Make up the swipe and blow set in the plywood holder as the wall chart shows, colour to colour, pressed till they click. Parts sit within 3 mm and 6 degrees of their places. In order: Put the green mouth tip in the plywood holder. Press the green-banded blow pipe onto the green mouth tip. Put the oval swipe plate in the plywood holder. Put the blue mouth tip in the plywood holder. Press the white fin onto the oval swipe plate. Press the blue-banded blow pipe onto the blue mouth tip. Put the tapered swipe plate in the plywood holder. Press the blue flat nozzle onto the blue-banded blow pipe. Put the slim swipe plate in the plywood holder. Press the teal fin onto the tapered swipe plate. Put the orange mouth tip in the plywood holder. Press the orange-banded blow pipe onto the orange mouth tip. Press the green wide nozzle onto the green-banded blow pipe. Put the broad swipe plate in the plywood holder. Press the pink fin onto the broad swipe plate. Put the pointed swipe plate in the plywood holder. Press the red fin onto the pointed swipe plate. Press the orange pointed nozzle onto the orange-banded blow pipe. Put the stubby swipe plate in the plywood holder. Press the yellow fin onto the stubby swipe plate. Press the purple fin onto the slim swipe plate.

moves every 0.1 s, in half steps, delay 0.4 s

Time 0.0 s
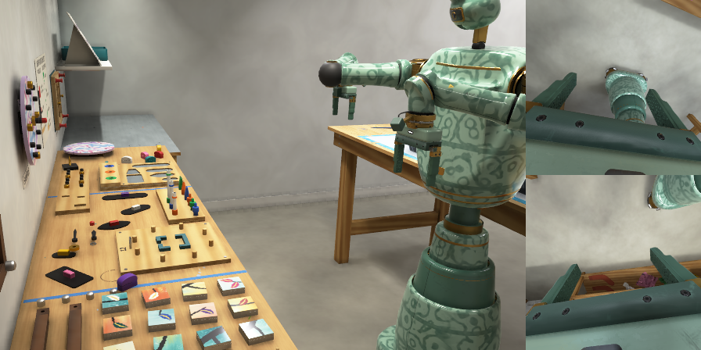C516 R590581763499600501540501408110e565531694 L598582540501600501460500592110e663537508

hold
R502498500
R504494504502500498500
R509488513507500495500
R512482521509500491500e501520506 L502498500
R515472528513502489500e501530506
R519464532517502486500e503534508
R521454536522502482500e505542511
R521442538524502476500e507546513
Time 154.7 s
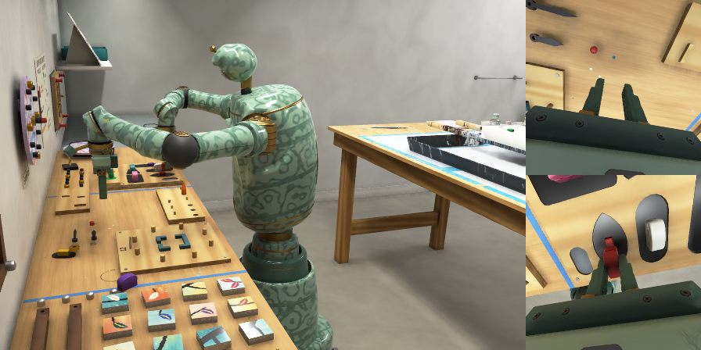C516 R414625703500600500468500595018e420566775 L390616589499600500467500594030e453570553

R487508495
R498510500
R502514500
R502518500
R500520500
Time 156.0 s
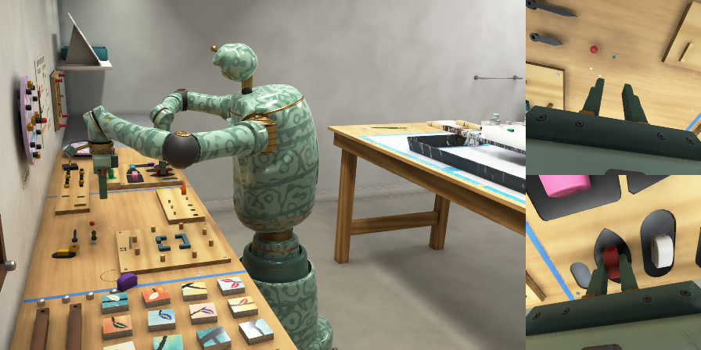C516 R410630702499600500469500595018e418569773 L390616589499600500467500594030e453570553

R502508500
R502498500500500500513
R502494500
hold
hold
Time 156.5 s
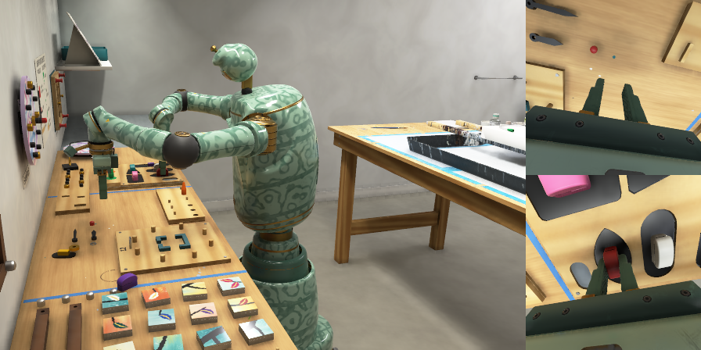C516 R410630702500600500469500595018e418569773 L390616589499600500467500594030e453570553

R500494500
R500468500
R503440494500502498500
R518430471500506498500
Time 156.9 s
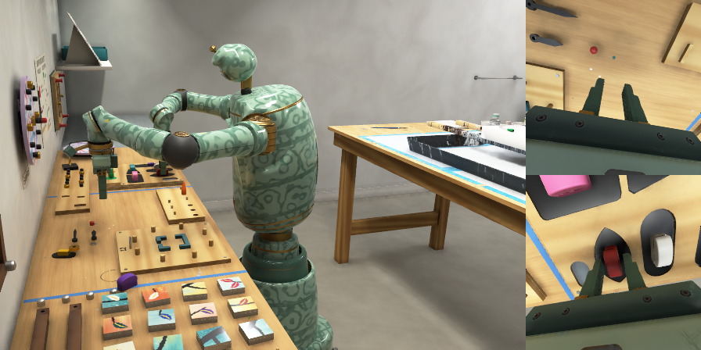C516 R410630702500600500469500595031e418569773 L390616589499600500467500594030e453570553

R532434439500512500500
R545452415500520500500
R551468402498526500500
R556480397498532498500
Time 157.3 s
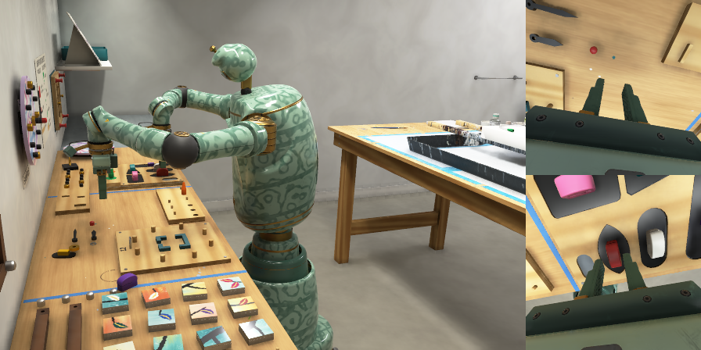C516 R411621701500600500470500595031e418565773 L390616589499600500467500594030e453570553

R557486395498534498500
R557490393500534500500
R557494395500534500500
R554502396498530500500
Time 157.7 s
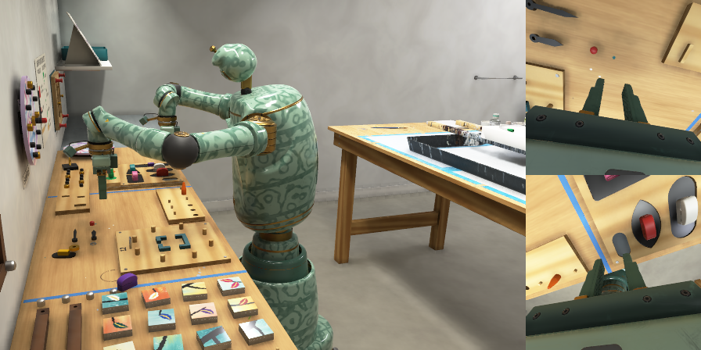C516 R420612682500600500485500599031e412560756 L390616589499600500467500594030e453570553

R551510404498524500500
R535524431498514500500
R519532463498506500500
R507524487
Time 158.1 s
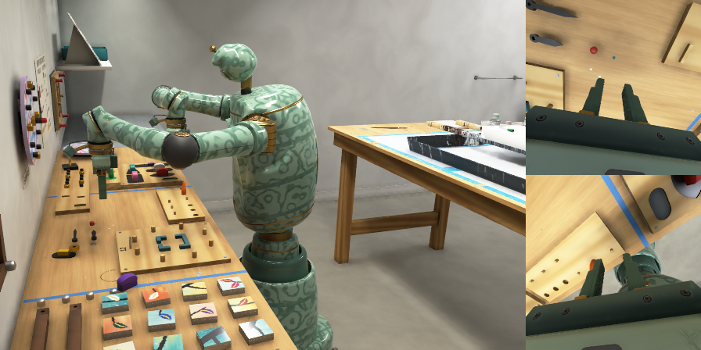C516 R432610659500600501511499599031e408560730 L390616589499600500467500594030e453570553

hold
R502500500
hold
R500504500
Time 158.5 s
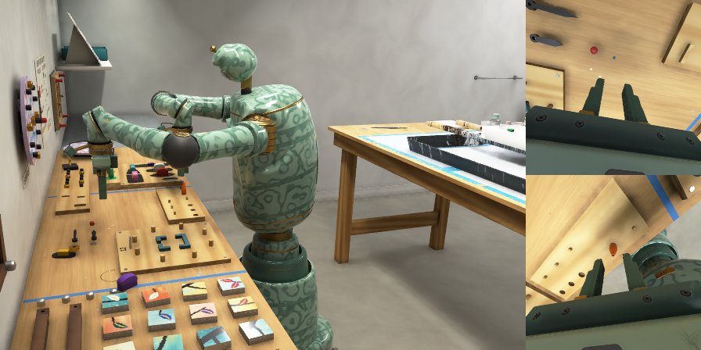C516 R439615646501600500520500598031e411564713 L390616589499600500467500594030e453570553

R502524502
R501546504
R502558502
R502558500500502502500
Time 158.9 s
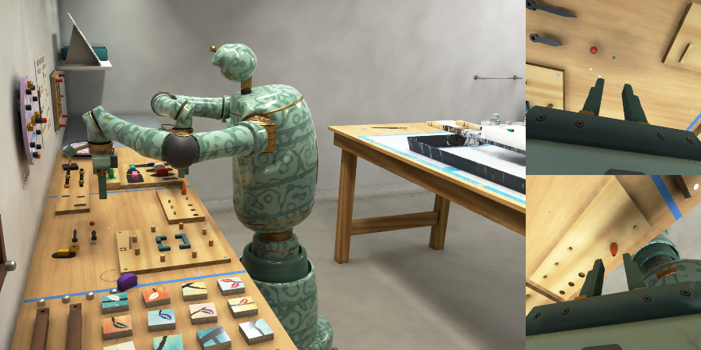C516 R439615646501600500520500598031e411565712 L390616589499600500467500594030e453570553

R500542500
R500522500
hold
R502500500
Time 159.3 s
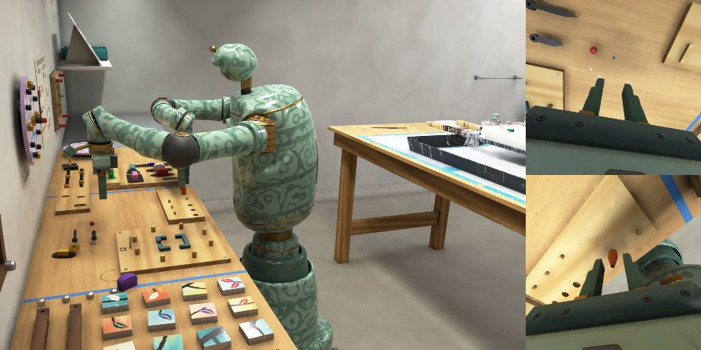C516 R439626647500600500520500598031e410570713 L390616589499600500467500594030e453570553

R502498500500500500469
hold
hold
hold
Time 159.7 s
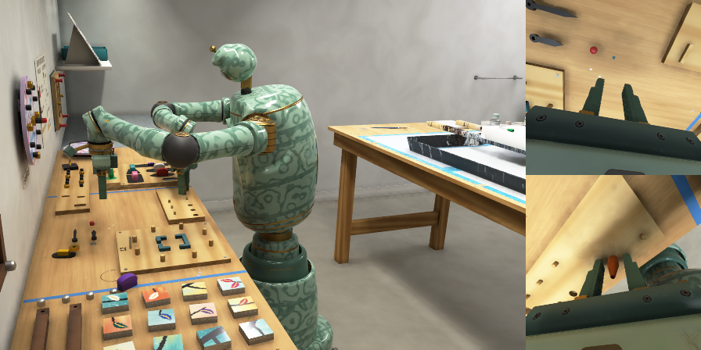C516 R439630647500600500521500598031e410574713 L390616589499600500467500594030e453570553

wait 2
R500476502500498500500
R495450507
R467432524500502500500
R437426543500504500500
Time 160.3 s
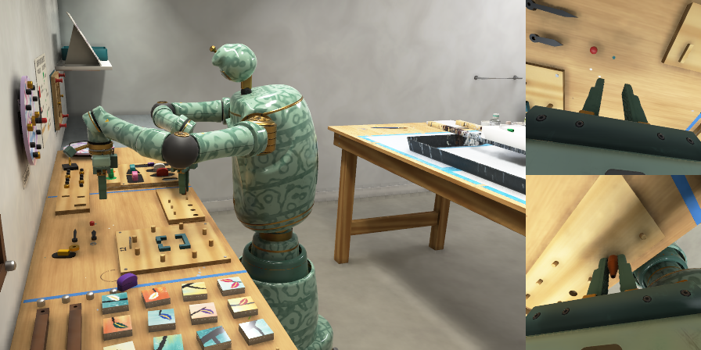C516 R439630647500600500521500598016e410574713 L390616589499600500467500594030e453570553

R416428557500506500500
R408434564500508500500
R406438564500510500500
R404444565502512500500
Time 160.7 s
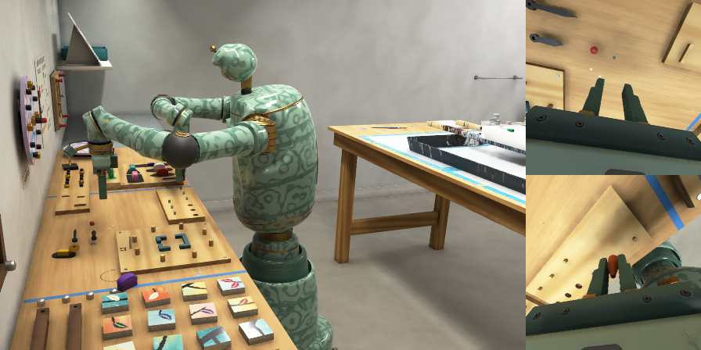C516 R434619650500600499521501598016e409568716 L390616588499600500467500594030e453570553

R400450566502512500500
R399452568502512500500
R397456570502512502500
R397462570502514502500
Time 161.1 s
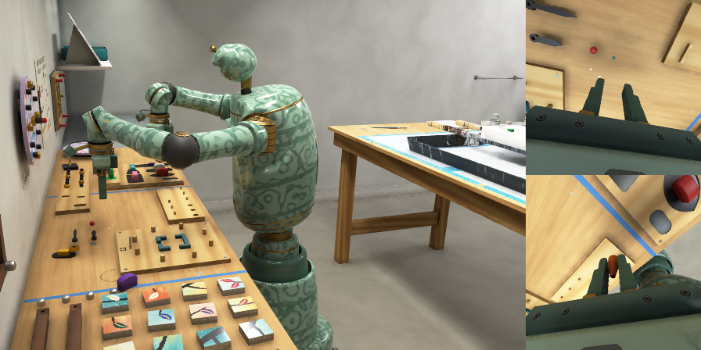C516 R414605664500600499527501596016e409558734 L390616589499600500467500594030e453570553

R395470572502512502500
R395480572502512502500
R397502570502510502500
R407524562502508502500
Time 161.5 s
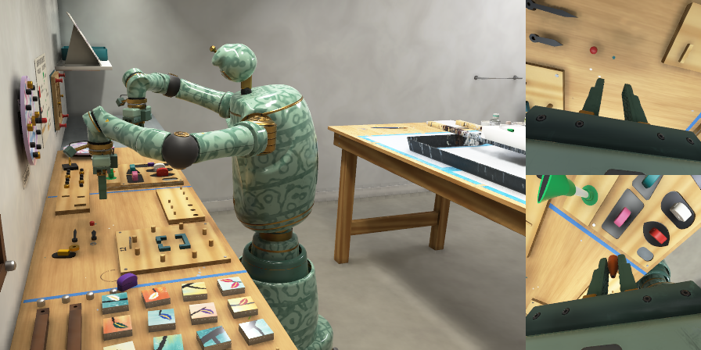C516 R395596677501600499535501594016e412551746 L390616589499600500467500594030e453570553

R437546541
R472554519
R493538505 L502498500
R500514500
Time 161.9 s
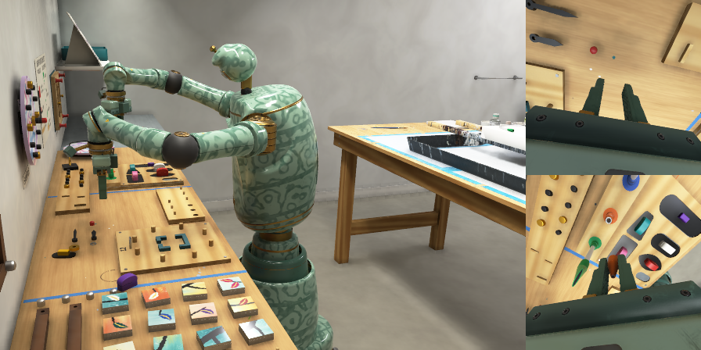C516 R372592692501600499543501590016e413548751 L390616589499600500467500594030e453570553

hold
hold
R496502501
R485508503
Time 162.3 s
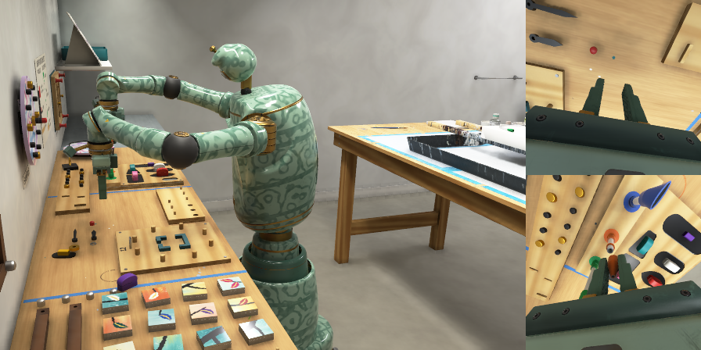C516 R364602698500600500544500590016e412553751 L390616589499600500467500594030e453570553

R483512503
R492512500
R500512500
R502514500
R502518500
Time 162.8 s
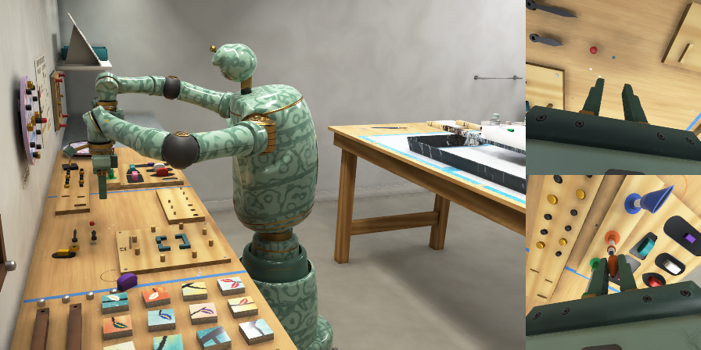C516 R362602698500600500544500590016e412554750 L390616589499600500467500594030e453570553

R502520500
R500520500
R500524500
R500526500
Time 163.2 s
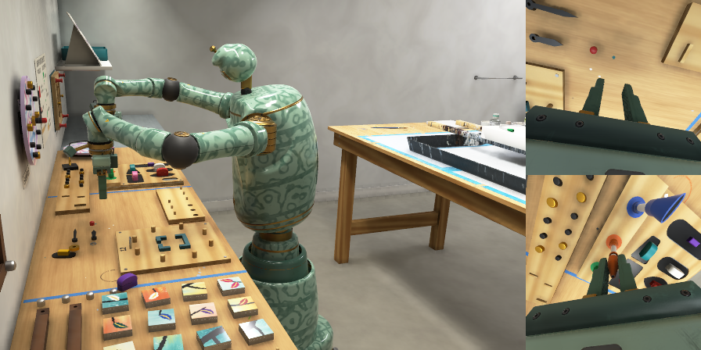C516 R361605698500600500544500590016e411555750 L390616589499600500467500594030e453570553

hold
R502520500
hold
hold
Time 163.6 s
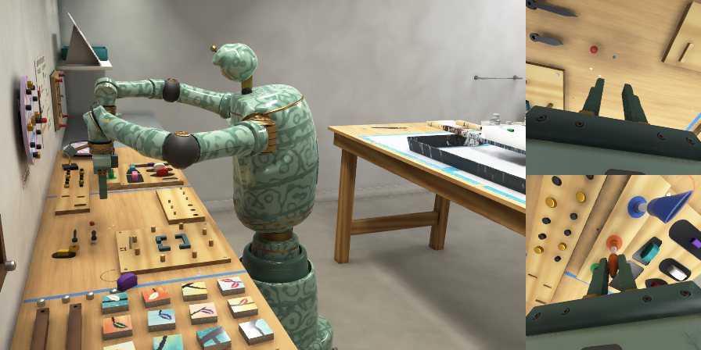C516 R361607698499600500544501590016e411557750 L390616589499600500467500594030e453570553

R500520502
hold
R500516502
R500506500
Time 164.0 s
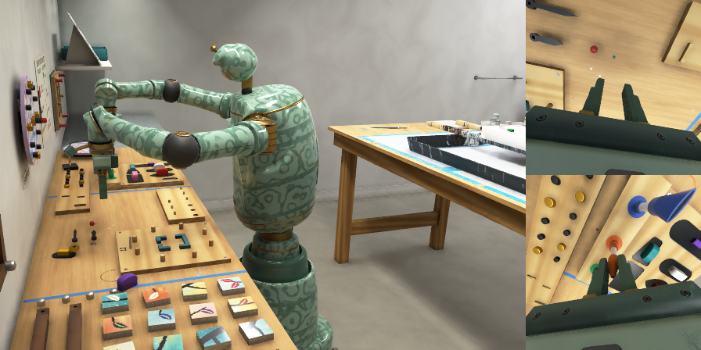C516 R361608698499600500544501590016e411557750 L390616589499600500467500594030e453570553

R500502500500500498513
hold
R502500500
hold
R502478500 L499500485500502500489e502510498
R502446500 L494502456500504502500
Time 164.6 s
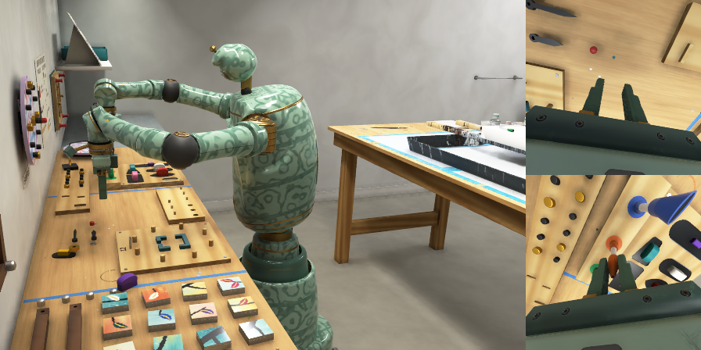C516 R361608698500600500544500590025e411557750 L390616589499600500467500594030e453570553

R504420509500502498500 L489502420497508506500
R509408528500504498503 L482502391496514511500
R513430561500506498500 L479506374495518513500
R520474597500512500500 L478510368495522515500
